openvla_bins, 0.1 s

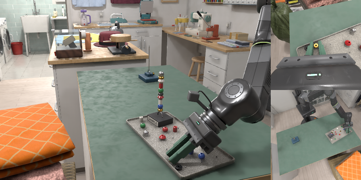R 98 172 667, -71 69 15, -13 -33 93, 16. Base. Camera 407, 0 -94 -34

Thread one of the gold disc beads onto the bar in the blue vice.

128 124 127 128 128 128 0 128 128 128
